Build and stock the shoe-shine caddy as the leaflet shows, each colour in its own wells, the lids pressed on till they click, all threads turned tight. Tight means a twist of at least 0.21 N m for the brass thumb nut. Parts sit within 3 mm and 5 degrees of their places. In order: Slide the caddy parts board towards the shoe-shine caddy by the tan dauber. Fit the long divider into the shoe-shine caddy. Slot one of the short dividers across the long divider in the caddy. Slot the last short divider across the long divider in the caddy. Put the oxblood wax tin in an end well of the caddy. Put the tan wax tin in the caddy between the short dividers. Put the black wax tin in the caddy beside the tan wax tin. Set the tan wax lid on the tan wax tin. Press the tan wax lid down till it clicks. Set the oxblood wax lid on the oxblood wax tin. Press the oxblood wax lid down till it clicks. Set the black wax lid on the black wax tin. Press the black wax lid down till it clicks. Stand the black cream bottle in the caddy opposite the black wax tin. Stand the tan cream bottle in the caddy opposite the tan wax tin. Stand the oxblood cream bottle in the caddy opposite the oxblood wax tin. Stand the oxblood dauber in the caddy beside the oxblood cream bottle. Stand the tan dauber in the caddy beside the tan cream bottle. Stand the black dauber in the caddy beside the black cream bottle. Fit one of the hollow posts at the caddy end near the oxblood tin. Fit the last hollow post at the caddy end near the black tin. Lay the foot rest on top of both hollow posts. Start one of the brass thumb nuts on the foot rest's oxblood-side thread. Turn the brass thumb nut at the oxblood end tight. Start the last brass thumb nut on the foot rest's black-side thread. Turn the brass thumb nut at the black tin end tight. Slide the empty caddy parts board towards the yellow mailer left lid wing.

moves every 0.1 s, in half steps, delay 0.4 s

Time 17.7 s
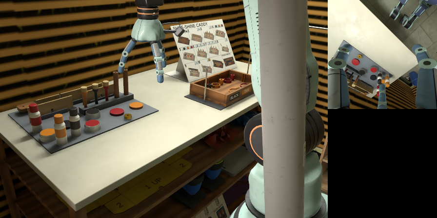C526 R490572464500600500445500417142t500418647i571541647m429541647e543488398

hold
R500496500
R500482500e500484500
R500466500e502466500
R498454502e502458500
R498450500e502458498
R500452500e502458498
R500456500e500458500
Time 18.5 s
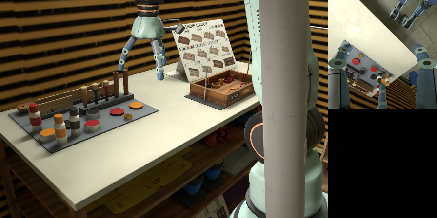C526 R490570464501600500445500417142t500418647i571541647m429541647e543487398

R500458502e500458500
R500460502e500456500
R500466500e500456502
R500476498e497456504
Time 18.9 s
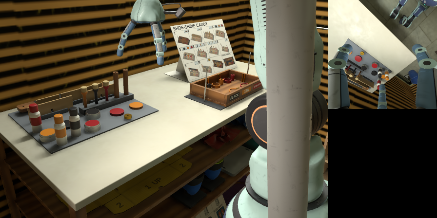C526 R490558464500600500445500417142t500418647i571541647m429541647e544478398

Re498474502
R500500500
hold
hold
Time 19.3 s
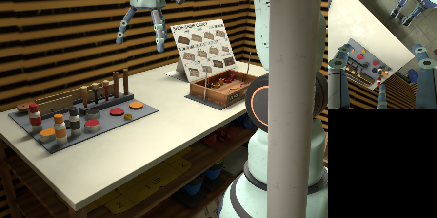C526 R490550464500600500445500417142t500418647i571541647m429541647e544468398

hold
hold
B501497498
B501491494
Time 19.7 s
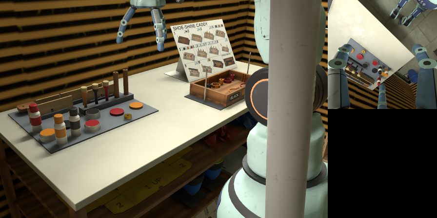C526 R490550464501600500445500417142t500418647i571541647m429541647e543465399

B502485489
R503500505 B503479486
B503474483
B503471480
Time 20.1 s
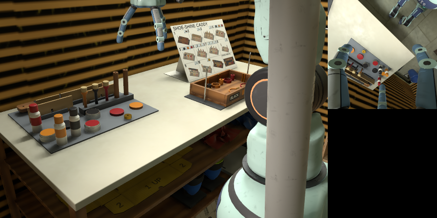C526 R491550465501600500444500417142t500418647i571541647m429541647e544465399

B504468477
B504465476
B504465476
B504465476
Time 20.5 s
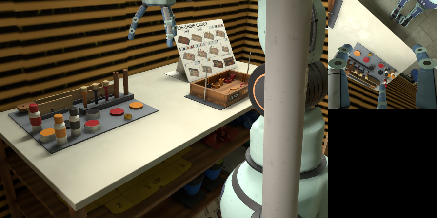C526 R499550476501600500441500419142t500418647i571541647m429541647e548465407

B504467476
B503470478
B503473481
B503478485
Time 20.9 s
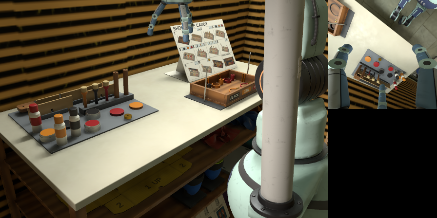C526 R513550494500600500435500424142t500418647i571541647m429541647e556465421

B502483488
B501489492
B501495497
hold
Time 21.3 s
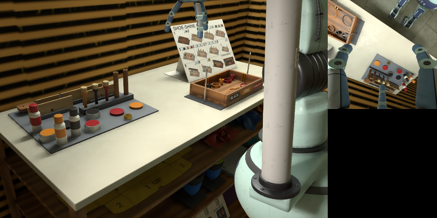C526 R524550507500600500431500428142t500418647i571541647m429541647e565465433

hold
hold
hold
R485500501500502500500t500503500i497498500m503498500
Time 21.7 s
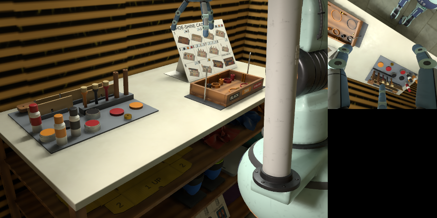C526 R530550512500600500429500430142t500418647i571541647m429541647e568465437

R469502502500504502500t500512500i490494500m510494500
R459508502500506502500i490494500m510494500
R457516501500508502500t500510499i491495499m509495499
R455522501500508502500t500507499i491495499m509495499
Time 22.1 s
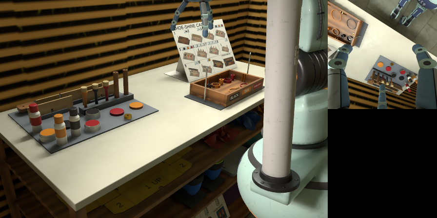C526 R529550512500600500429500430142t500418647i571541647m429541647e568465437

R454522503500508502500t500506500i490495500m510495500
R454522503500510502500t500506500i489494500m511494500
R457522501501510504500t500506500i489494500m511494500
R457524501501508504500t500507500i490494500m510494500
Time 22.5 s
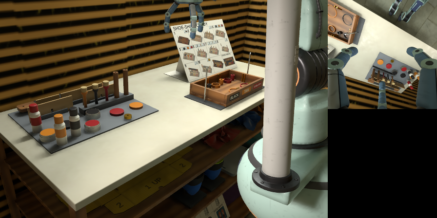C526 R520552512499600500425499433120t500431646i559534647m441534647e565466440

R457524501500508502500t500508500i490494500m510494500
R456522503500508502500t500508500i490494500m510494500
R457522501499508504500t500509500i490494500m510494500
R457522501501508504500t500509500i490494500m510494500
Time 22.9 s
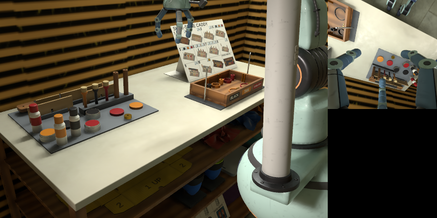C526 R510557513498600500421498439096t500439646i546527646m454527646e561468445

R455524501502508502500t500511500i490494500m510494500
R455524501500508502500t500512500i490494500m510494500
R457522501500508502500t500512500i496497500m504497500
R459522502502508502500t500512500i496497500m504497500
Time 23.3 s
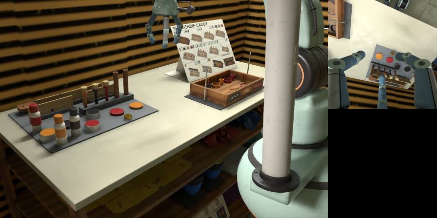C526 R500562513496600500417497444072t500449646i535520647m465520647e556471449

R457522501501508504500t500511500
R457524501499508504500t500504499i491495498m509495498
R456524503500508502500t500503500i499500500m501500500
R456522503502508502500t500506498i492496497m508496497
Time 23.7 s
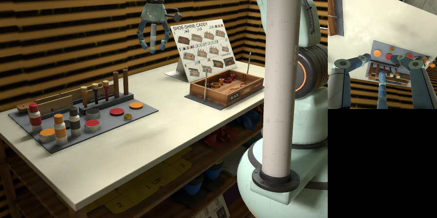C526 R491567513495600500414496449048t500463647i526515647m474515647e550474453

R455522501501508504500t500513496i487493494m513493494
R455522501501510504500t500501500i499500500m501500500
R457522501500510502500t500497502i507504503m493504503
R457522501500508502500
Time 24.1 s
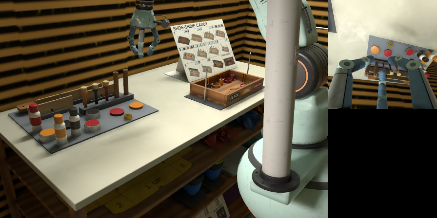C526 R482572514494600501412495454036t500470646i521512646m479512646e544478456

R457524501502508502500
R457524501502508502500
R455522501502508502500
R454522503501508504500
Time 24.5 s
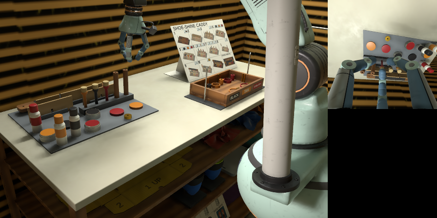C526 R472577514492600502409493460027t500476645i517510645m483510645e538483459

R456524503501508504500
R457524501500508502500
R457522499500508502500
R457522501502508502500
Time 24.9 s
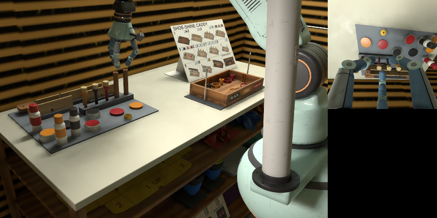C526 R461583515491600503406492466038t500473647i523514647m477514647e532489461

R457524501502508502500
R455524501502508502500
R454522503502508502500
R457522501501508504500
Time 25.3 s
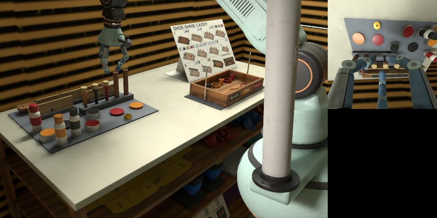C526 R452588515489599504404491472038t500473647i523514647m477514647e525495464

R457524501501510504500
R457522501502510502500
R457524501502508502500
R457522501502506502500
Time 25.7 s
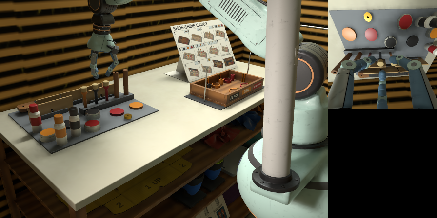C526 R442593515488599505403490478038t500473647i523514647m477514647e519503465

R459520502502506502500
R469516502
R479512502
R490506500
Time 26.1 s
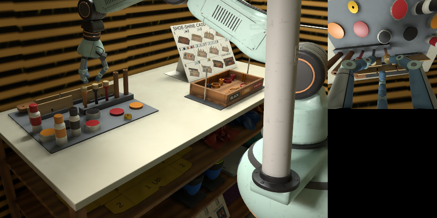C526 R432598516487599507402488485038t500473647i523514647m477514647e512513466

hold
hold
hold
hold
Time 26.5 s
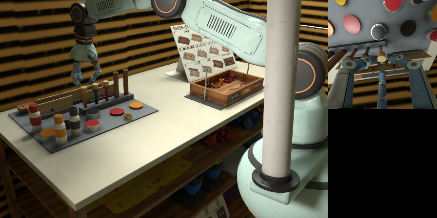C526 R426601516487599508402488487038t500473647i523514647m477514647e508522466

R502516502
R502534502
R502552502
R500558502
R500556500
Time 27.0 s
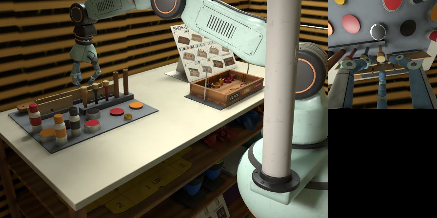C526 R426601516487599508402488487038t500473647i523514647m477514647e508522466

R500546500
R502538500
R500526500
R500512500
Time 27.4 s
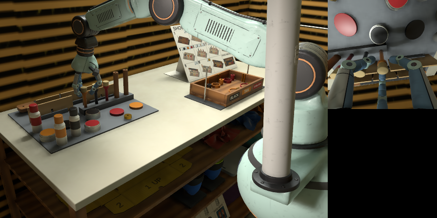C526 R426613516487599508402488487038t500473647i523514647m477514647e506526467

hold
hold
Rt500505500i495497500m505497500
hold
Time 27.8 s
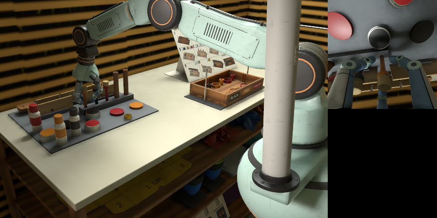C526 R426620516487599508402488487038t500473647i523514647m477514647e505530468

Rt500505500i495497500m505497500
Rt500505500i495497500m505497500
Rt500505500i495497500m505497500
Rt500505500i495497500m505497500
Rt500505500i495497499m505497499
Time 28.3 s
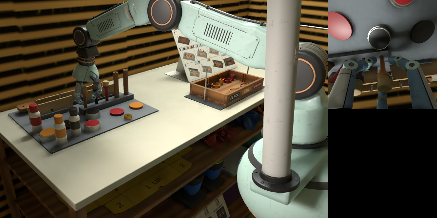C526 R427620516486599508402488487029t500477647i520511647m480511647e505530468

Rt500505500i495497499m505497499
Rt500505500i495497500m505497500
Rt500505500
Rt500501499i499499499m501499499
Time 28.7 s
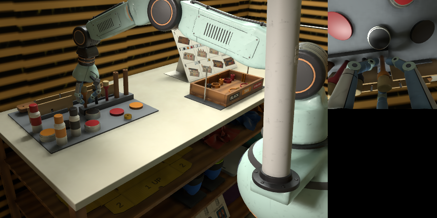C526 R427620516486599508402488487018t500483647i514508647m486508647e505530468

Rt500505497i493496495m507496495
Rt500510494i487492491m513492491
Rt500513493i484491489m516491489
Ri485491491m515492491
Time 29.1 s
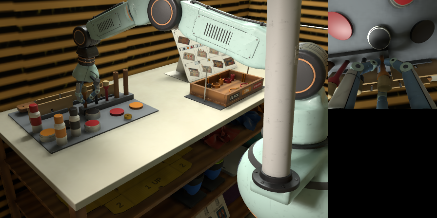C526 R426620516486599508402488487009t500488647i511506648m489507648e505530468

hold
Rt500511494
hold
hold
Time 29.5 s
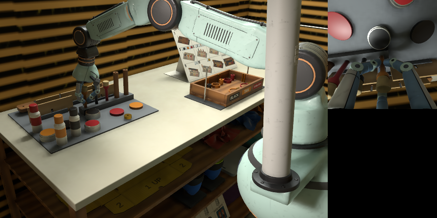C526 R427620516487599508402488487007t500489646i510506646m490505646e505530468

R504500499
R511500498
R517500497
R521500496
R530500494
R538500492
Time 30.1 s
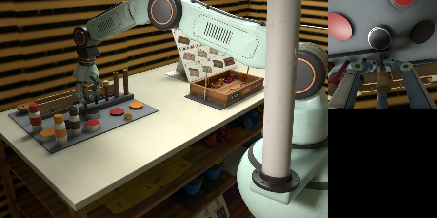C526 R427620516486599508402488487007t500489646i510506646m490506646e506530468

R545500491
R547500491t500509495i486490490m516491490
R551500490
R555500489
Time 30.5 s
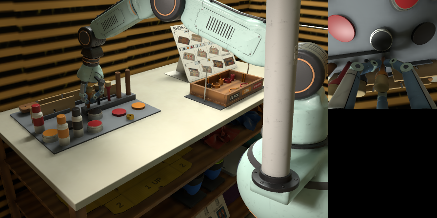C526 R432620515486599508402487487007t500490645i509507646m490506646e508524468

R558500487
R557500489500500498500
R557500489
R558500487
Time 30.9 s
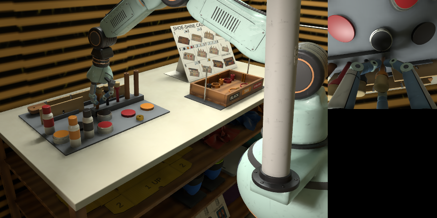C526 R440620514486599508402487487007t500490645i509507646m490506646e512514467

R558500487
R557502489
R557502489
R556500487
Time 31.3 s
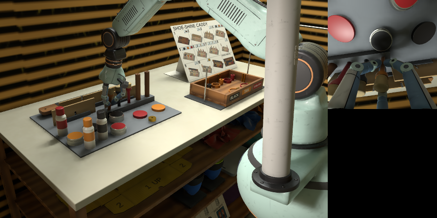C526 R452620511486599509402487487007t500490645i509507646m490506646e518505466

R553502489
R551502490
R547500491
R543502490
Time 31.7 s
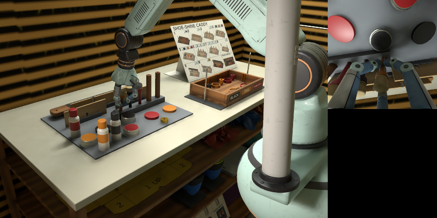C526 R464620509486599509402487487007t500490645i509507646m490506646e523498465

R538502492
R534502493
R528502493
R524502495
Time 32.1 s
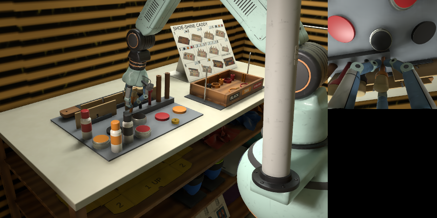C526 R474620507486599508402487487007t500490645i509507646m490506646e528494465

R519502496
R517502497
hold
hold
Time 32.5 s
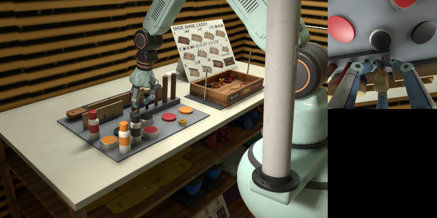C526 R480620506486599508402487487007t500490645i509507646m490506646e531491464

R500502498
R498502500t500507497i489492493m513493492
Rt500503499i496498498m505498498
Rt500499500i501501500m499501500
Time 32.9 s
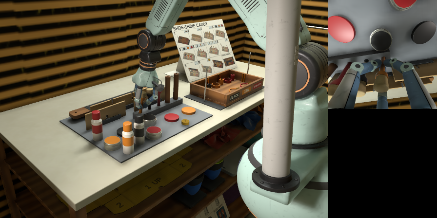C526 R482620505486599508402487487007t500490645i509507646m490506646e532490464

R500500500t500497499i502502500m497502500
Rt500495500i504503500m496503500
Rt500485500i513507500m487507500
Rt500487501i512506501m489506501
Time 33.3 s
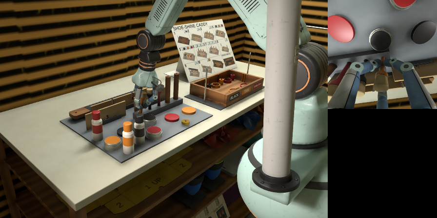C526 R482620505486599508402487487007t500489646i510506646m490506646e532490464

Ri509504501
hold
hold
hold
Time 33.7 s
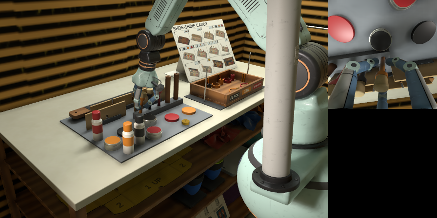C526 R482620505486599508402488487026t500479646i517511646m482511646e532490464

hold
R500484500
R500466500
R500448500
R500438500t500504500i496497500m505497500
R495436503500502500500
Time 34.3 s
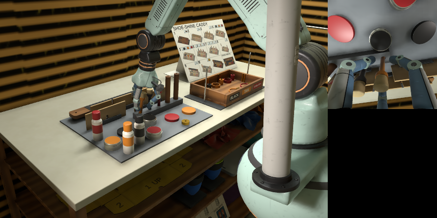C526 R482620505486599508402488487038t500473646i523513647m477514647e532490464

R490442508498506500500t500504500i495497500
R482460517498516498500t500504500m503498500
R475482523497528495500t500505498i493497497m507496497
R470494526495534495500t500502500i499500500m501499500
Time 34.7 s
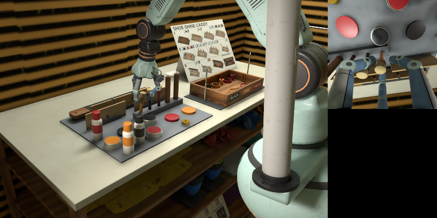C526 R482611505486599508402488487038t500473646i523513647m477514647e536485460

R470500526495534495500t500504498i493496497m507496497
R470504526497534495500t500498501i502501501m498501501
R470506526496534497500t500502499i496497498m504497498
R470508526495534497500t500499502i503502502m496502502
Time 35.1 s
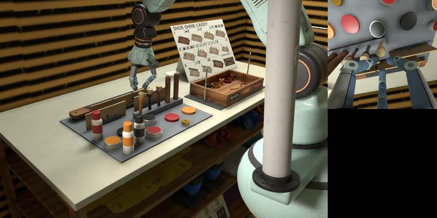C526 R478601509489599508401489499024t500479646i517510646m483510647e537484459

R470510528495534497500
R470512526496534497500t500499501
R472514525496534499500
R474520525494534499500
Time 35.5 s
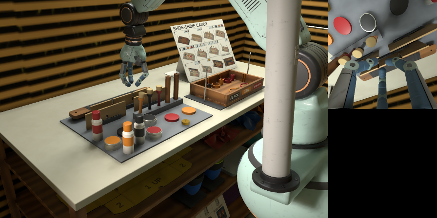C526 R473601514494600508403493522019t500481645i514508645m486508645e531490463

R477524524494534499500i501500500
R480530518496530499500
R485532513496524499500
R493526507
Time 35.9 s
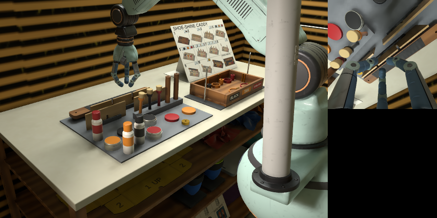C526 R466603520498600504413497549023t500480647i517510647m483510647e525499468

R497518504500504502500
R500510502
R500504500
hold
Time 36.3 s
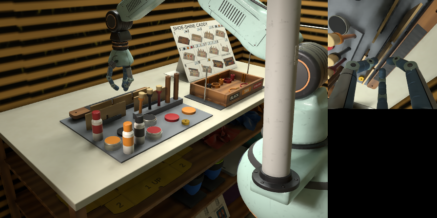C526 R461610524501600500427500568024t500480646i517510647m483510647e521509473

hold
hold
R500510500
R500522498
